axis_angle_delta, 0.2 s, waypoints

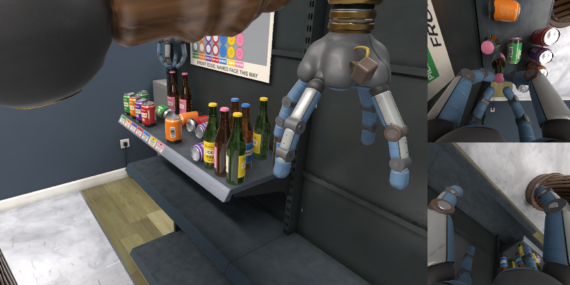R 504 -646 298, 0 0 -100, 0 100 0, 195, tips 0 -110 179, 109 0 179, 0 109 179, -109 0 179. L 827 509 258, 0 0 -100, -71 -70 0, 35, tips 0 28 178, 27 0 178, 0 -27 178, -27 0 178. Base. Camera 81 -921 502, 53 76 -38, 82 -57 1

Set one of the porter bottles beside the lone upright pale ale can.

right position: 0.0 0.0 0.0; rotation: -0.68 -0.74 -0.02 0.1; ring: 0.0 0.0 0.0
left position: 0.0 0.0 -2.4; rotation: -0.09 -0.99 0.10 0.1; gripper: 3.8; thumb: 0.0 0.0 0.1; index: 0.1 0.0 0.1; middle: 0.0 -0.1 0.1; ring: -0.1 0.0 0.1
base: 0.0 0.0 0.0
